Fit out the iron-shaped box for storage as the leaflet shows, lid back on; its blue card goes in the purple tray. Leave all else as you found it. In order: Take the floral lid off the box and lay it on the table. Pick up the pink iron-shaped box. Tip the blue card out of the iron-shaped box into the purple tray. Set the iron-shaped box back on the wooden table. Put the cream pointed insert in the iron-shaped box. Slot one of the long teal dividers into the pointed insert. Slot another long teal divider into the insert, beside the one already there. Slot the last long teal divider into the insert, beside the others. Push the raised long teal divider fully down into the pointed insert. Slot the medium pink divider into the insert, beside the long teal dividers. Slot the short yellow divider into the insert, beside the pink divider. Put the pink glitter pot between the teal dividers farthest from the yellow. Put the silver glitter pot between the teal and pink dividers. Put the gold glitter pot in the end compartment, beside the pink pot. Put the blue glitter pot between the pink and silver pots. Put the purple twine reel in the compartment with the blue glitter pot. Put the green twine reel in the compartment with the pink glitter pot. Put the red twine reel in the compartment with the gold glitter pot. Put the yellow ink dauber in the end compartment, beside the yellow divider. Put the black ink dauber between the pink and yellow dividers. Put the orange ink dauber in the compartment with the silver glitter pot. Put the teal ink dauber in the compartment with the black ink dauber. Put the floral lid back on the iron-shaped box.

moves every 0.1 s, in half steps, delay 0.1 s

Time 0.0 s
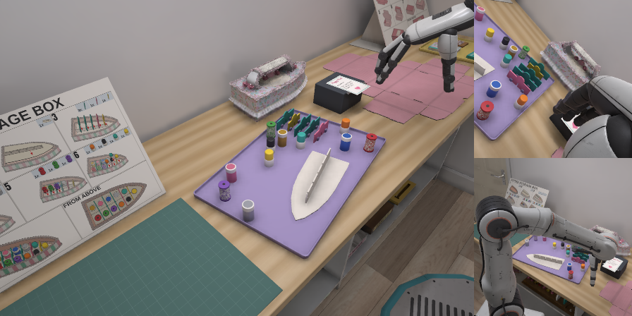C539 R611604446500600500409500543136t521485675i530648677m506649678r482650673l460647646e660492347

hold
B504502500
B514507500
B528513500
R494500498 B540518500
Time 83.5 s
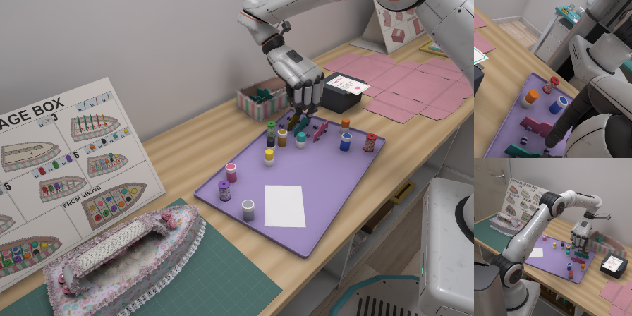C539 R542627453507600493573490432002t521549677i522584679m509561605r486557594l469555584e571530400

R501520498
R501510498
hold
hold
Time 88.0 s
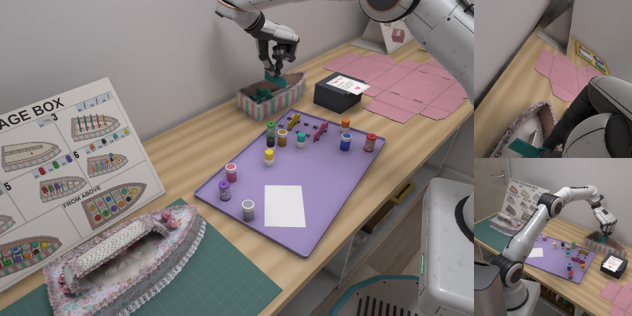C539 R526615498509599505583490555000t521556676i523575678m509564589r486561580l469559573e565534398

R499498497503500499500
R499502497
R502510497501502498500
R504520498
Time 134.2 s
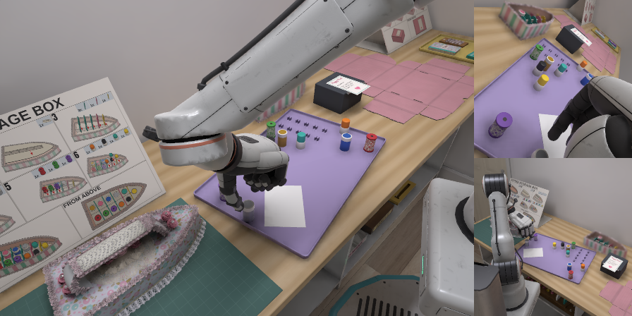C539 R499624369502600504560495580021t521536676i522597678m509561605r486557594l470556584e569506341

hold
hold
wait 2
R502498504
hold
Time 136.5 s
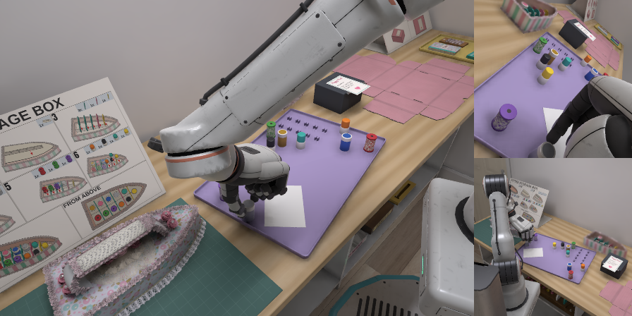C539 R499630369502600503560496580013t521541676i522589678m509561606r486557594l470556584e567507341

Rt500499500i499500500m500501500r500501500l500500501
Rt500502500i500498500m500500501l500500501
Rt501506499i501494499m500500499r500501499l500500499
Rt501509498i502491497m500500495r500500496l501501496
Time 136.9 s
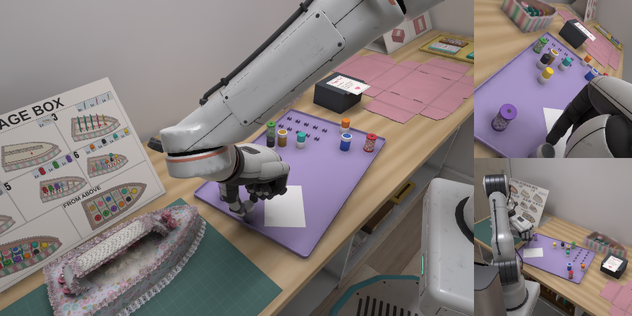C539 R499630369502600503560496580011t521542676i522587678m509562604r486557593l469556584e567507341

Rr500500496
R502488504t501510498i501490497m500500495r500500496l501501496
R503470507i501491498m500500496r500500496l501501497
R508454524m500500496r500501496l501501497
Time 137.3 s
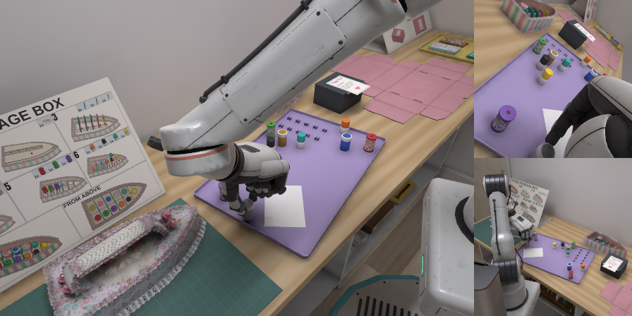C539 R499628370502600503560496580009t521543676i522586678m509562598r486557588l470557579e567507341

R512446551m500500496r500501496l500501497
R518450576498502499500m500500496r500501496l500501497
R521458592m500500496r500501496l500501497
R522466602500504500500m500500496r499501497l500501497
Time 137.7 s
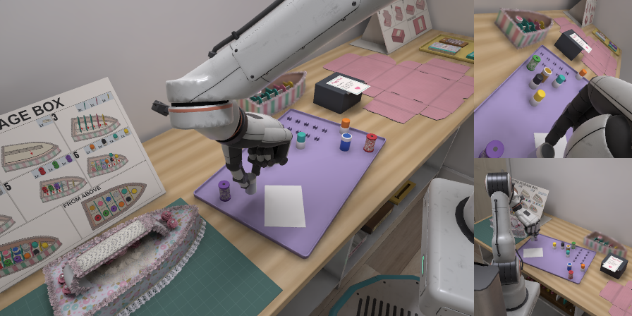C539 R502618382502600502560497580009t521543676i523586678m509562593r486558583l470558575e573503345

R522474605
R523476608503504499500m500502498r499502498l500501499
R522478605
R522478605503502499500
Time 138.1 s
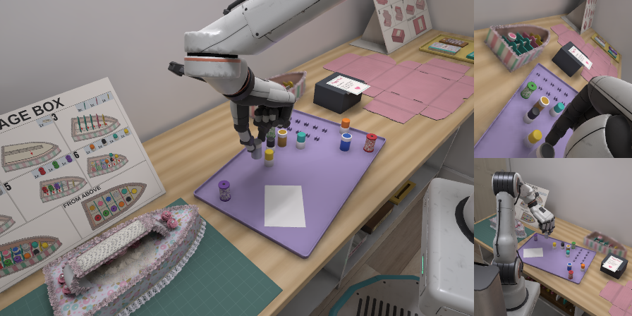C539 R506612405503600501562497578010t522544676i523586678m510564590r485560580l469559572e577501352

R522480605504504501500
R523484603
R522484605503502499500
R523486608503504499500
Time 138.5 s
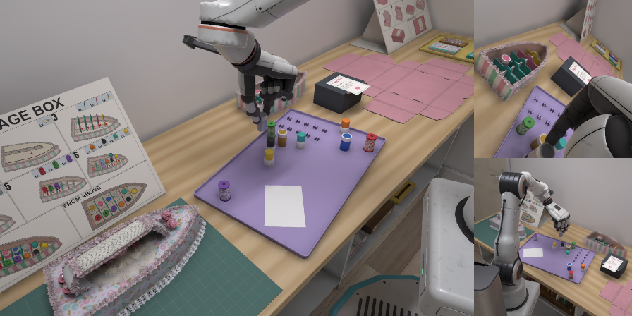C539 R511608428503600502564497577010t522544676i523586678m510564589r485560580l469560572e578502359

R521488607
R521492607503502499500
R521492607502504501500
R522494605503504502500
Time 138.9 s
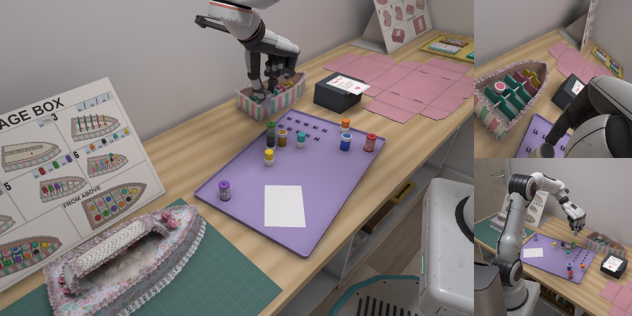C539 R515606451503600501566497575010t522544676i523586678m510564589r485560580l469560572e577505368

R523496608
R522498605504502500500
R521500607503504499500
R520502606
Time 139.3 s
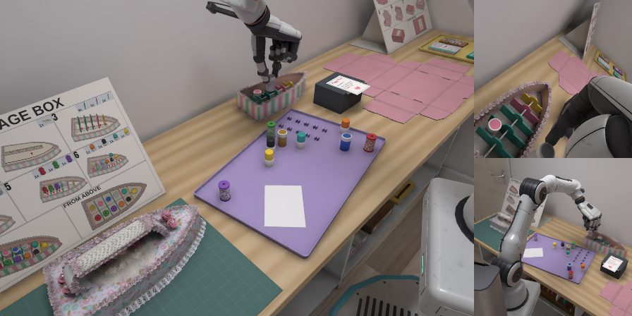C539 R520606475503600502567497574010t522544676i523586678m510564589r485560580l469560572e575511379

R521508604503504502500
R521514600
R517526587504502500500
R511532564
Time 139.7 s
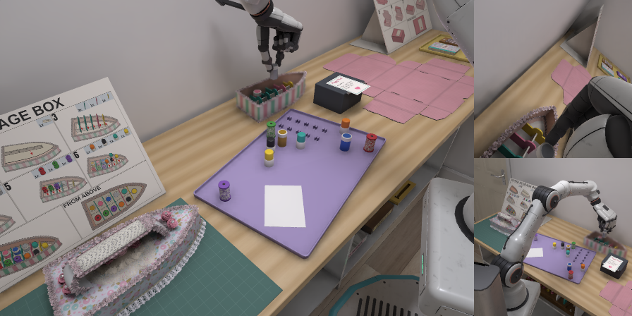C539 R525608498503600501569497572010t522544676i523586678m510564589r485560580l469560572e572522392

R505538537
R501528513503500502500
hold
hold
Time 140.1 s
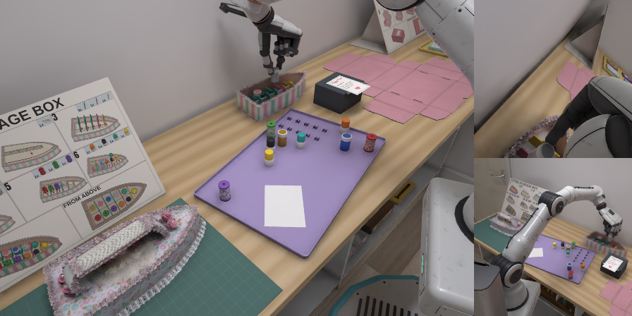C539 R526615505503600502570497572010t522544676i523586678m510564589r485560580l469560572e570530399

hold
hold
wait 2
R500498496
hold
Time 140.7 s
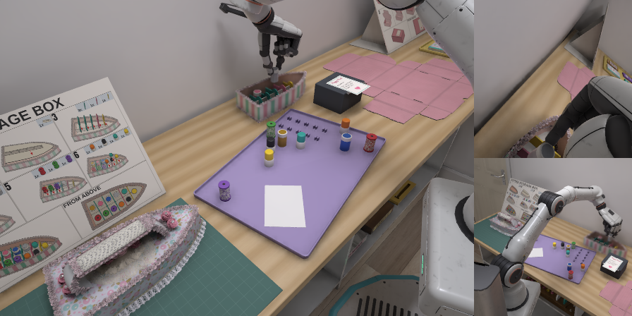C539 R526615505503600503570496572010t522544676i523586678m510564589r485560580l469560572e570529399

hold
hold
R501502498
R503508499
R503520499
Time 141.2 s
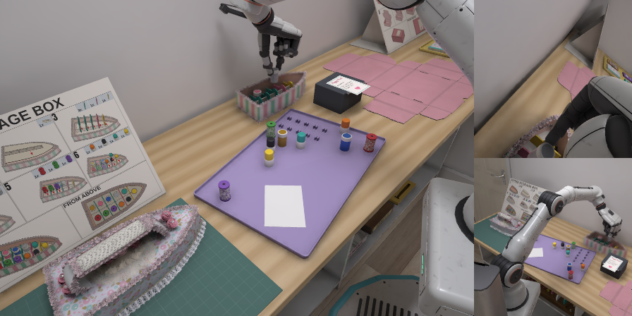C539 R526616505503600503570496572010t522544676i523586678m510564589r485560580l469560572e570529398

R503532499
R501540498
R501540498
R501534498
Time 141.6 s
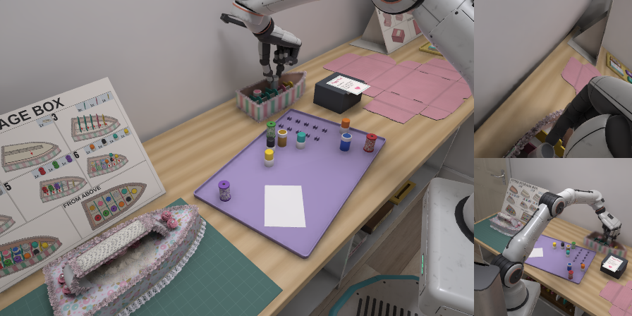C539 R526623505503600503570496572010t522544676i523586678m510564589r485560580l469560572e569531400

R502526497
R502514497
R501502498
hold
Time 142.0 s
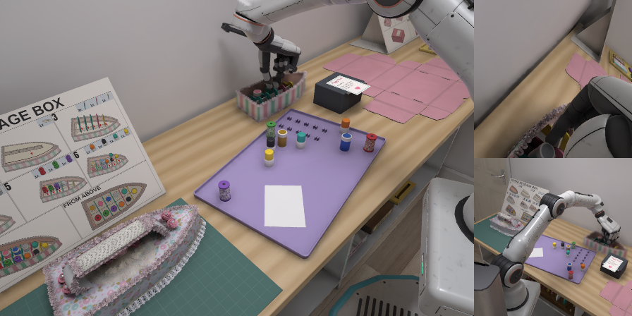C539 R526629505503600503570496572010t522544676i523586678m510564589r485560580l469560572e568533400

hold
Rt501508498i501493498r500501499
Rt500503499i500497499
Rt500499500i500501500r500499500
Rt500499500i500501500r500499500
Rt500498500i500502500
Rt500498500i500502500
Rt500496500i499505500m500500501r500500501l500500501
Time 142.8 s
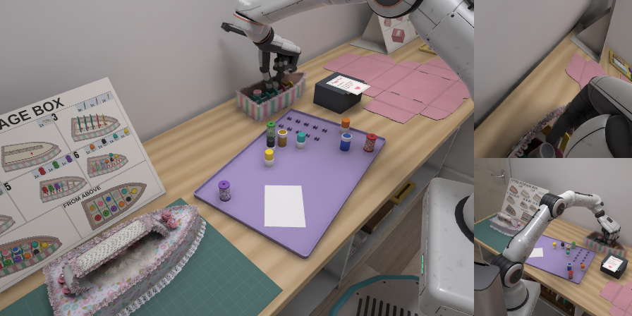C539 R526628505503600503570496572013t521542677i522588678m510564589r486560580l469560572e568533400

Rt500495500i499508500m500501505r500499502l500500504
Rm499498509r500498509l501497507
Rm500495508r500498506l501496508
Rm499498508r500499504l501497506
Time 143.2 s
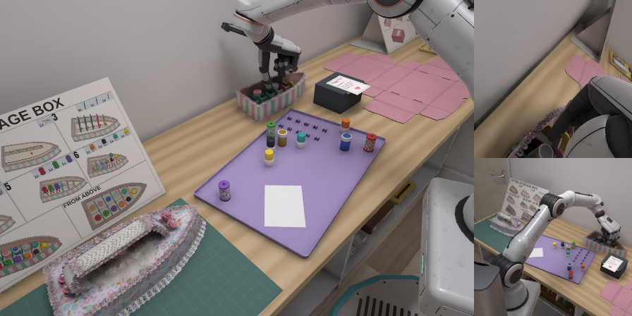C539 R526628505503600503570496572022t521537677i522596678m509564594r486559583l469559576e568533400

R501482498m500500507r500500503l500500502
R501464498l501500503
R502438494r500500503
R501422487500498500500m500500502r500500503
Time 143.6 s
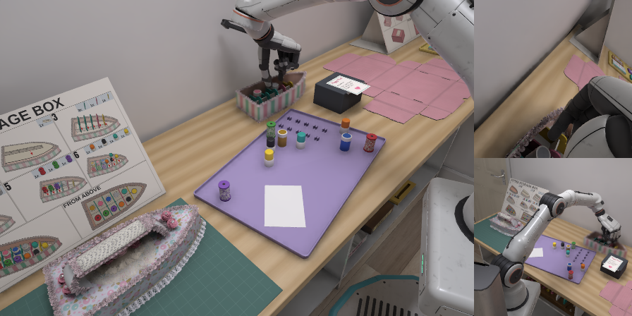C539 R526625505503600503570496572022t521536676i522597678m509562604r486558589l469556582e569532400

R499434457500488500500r500500503l501500501
R500468423498480499500r500500503
R499492402500474500500
R498506396500474500500
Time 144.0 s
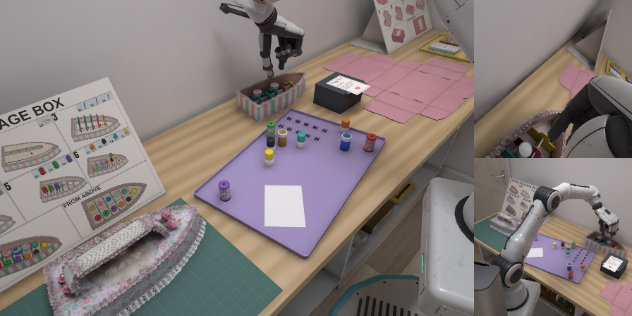C539 R526613496502600503563496577022t521536676i522597678m509561605r486557593l470556584e573520392

R499514392498474499500
R498518394498472499500
R499516395498472499500
R501514396497472501500
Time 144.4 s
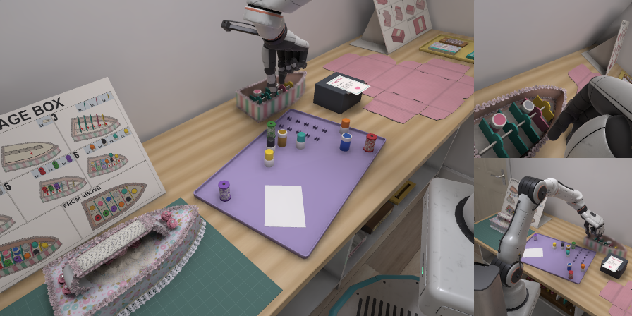C539 R525616474502600504546495589022t521536676i522597678m509561605r486557594l470556584e581506376

R499514395497472501500
R501516396497474501500
R499516402497474501500
R499516409497476501500
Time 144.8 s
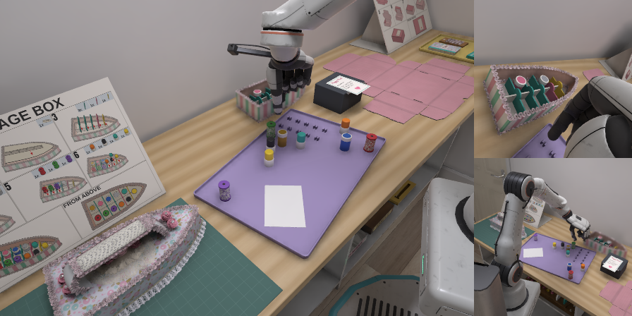C539 R525619451501600505526495596022t521536676i522597678m509561605r486557594l470556584e589498363

R500518431497482501500
R501520458497490501500
R500516481
R502506494498498499500
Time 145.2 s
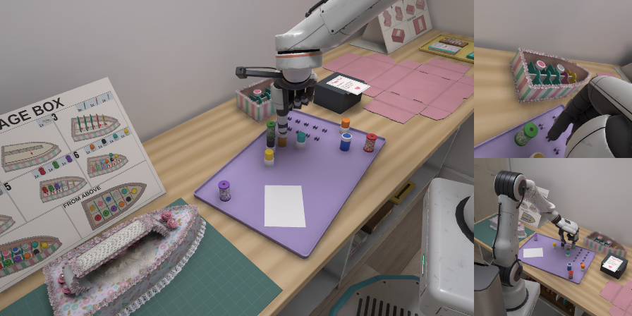C539 R525623436500600505512495599022t521536676i522597678m509561605r486557594l470556584e594496357

hold
hold
hold
hold
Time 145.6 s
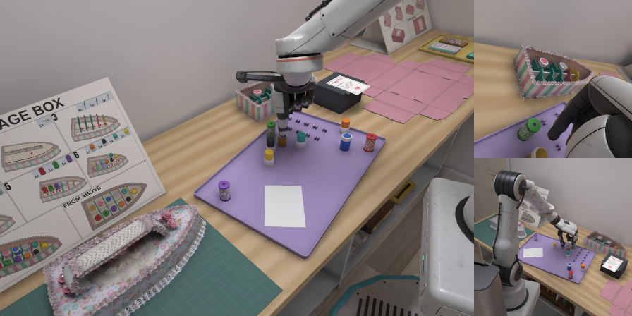C539 R525624435501600504511496599022t521536676i522597678m509561605r486557594l470556584e594496357

R502500501
R501500503
hold
hold
hold
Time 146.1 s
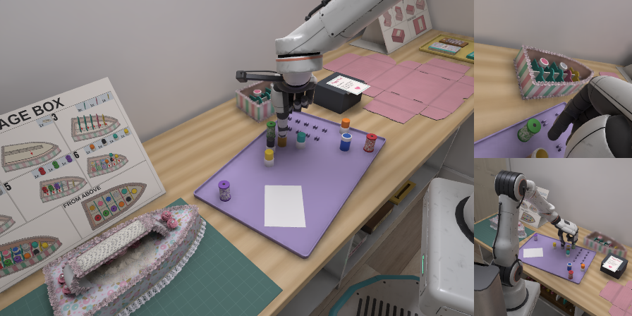C539 R525624435501600504511496599022t521536676i522597678m509561605r486557594l470556584e594496357

R503510499
R503522499
R504526500499500502500
R504520500
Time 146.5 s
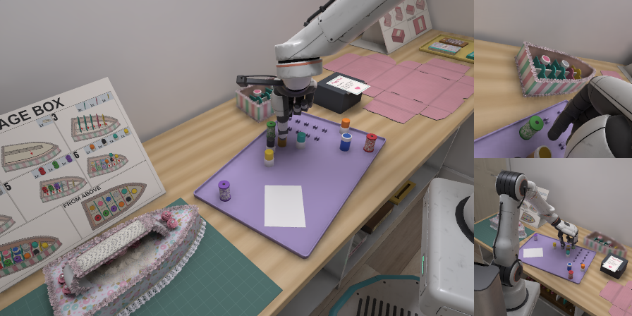C539 R525628435501600504511496599022t521536676i522597678m509561605r486557594l470556584e592496358

R503510499
hold
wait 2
Rt500505500i500494500
Rt500510500i500489500
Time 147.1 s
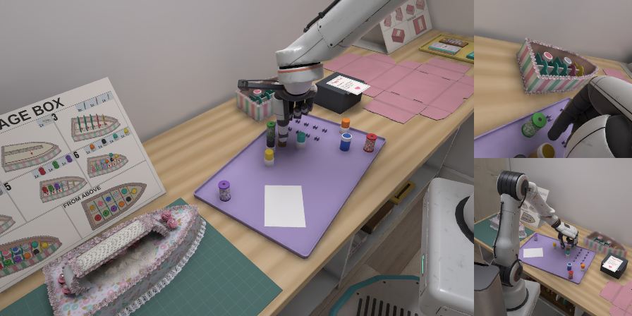C539 R525630435500600504511496599022t521536676i522597678m509561605r486557594l470556584e591497359

Rt500504499i500496499m500500499r500500499
Rt501500500i500498500m499500500r500499500
Rt500503500i500497500
Rt500502501r500500501
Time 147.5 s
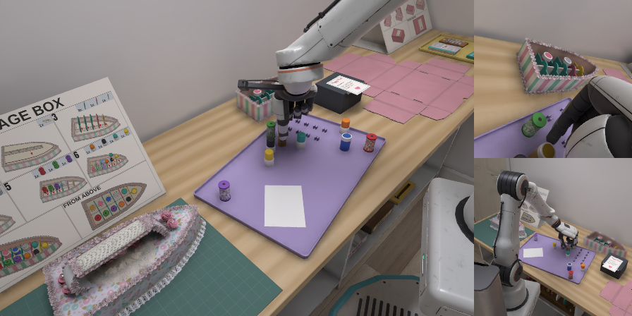C539 R525630435500600504511496599013t521542676i522590678m509562605r486557593l470556584e591497359

Rt500504500
Rt500501499i500497499
Rt501505498i501493498m500500497r500501497l500500498
Rt500508498i501491497m501500495r500500496l500500496
R503488499t501509498r500500496l501500496
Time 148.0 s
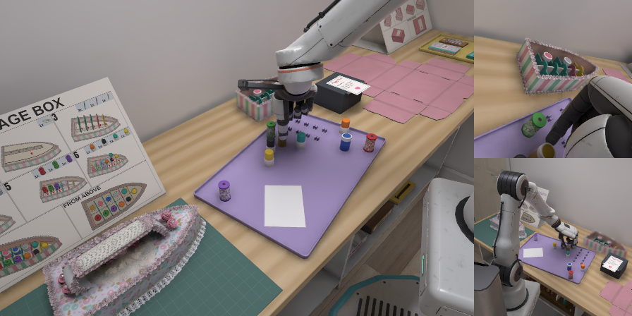C539 R525630435500600504511496599010t522543676i522587678m508561605r486557594l470556584e591497359

R503470499t500510498i501491498m500500495r500500496l501501496
R501444503500498500500m500500495r500500496l501501496
R497420508500496500500r500500496
R492420523500488500500m500500496r500501496l500501497
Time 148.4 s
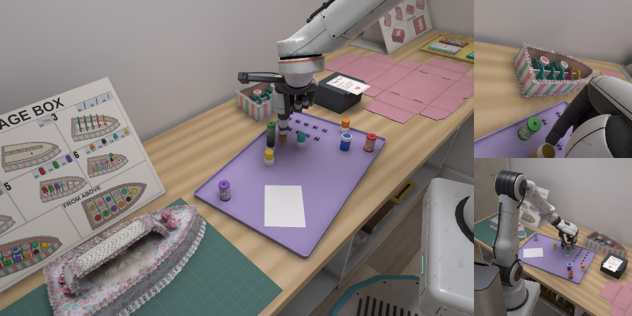C539 R525624435500600504511496599009t521544676i522586678m509562598r486557588l470557579e595495357

R483442544500474500500t501508498i501492497m500500496r499501496l500501497
R479466562500464500500t501507498i501493498m500500496r499501496l500501497
R476482566500462500500t501506498i501494498m500500496r499501496l500501497
R476492566500462500500t501508498i501493498m500501497
